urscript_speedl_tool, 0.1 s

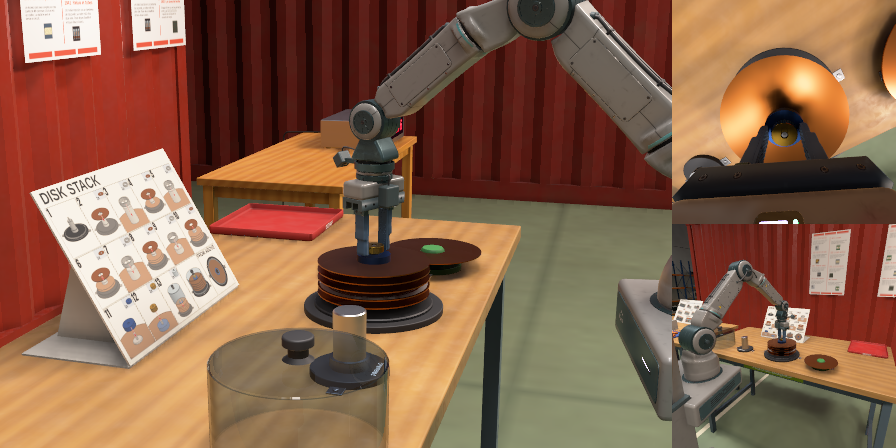R 65 429 1560, -1 100 0, 71 0 71, 44. Base. Camera 547, 0 24 97, 100 0 0

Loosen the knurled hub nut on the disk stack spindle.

speedl(in_tool([0.000, 0.000, 0.000, 0.00, 0.01, 2.16]), a=5)
rq_move(153)
set_base([0.000, 0.000, 0.00])
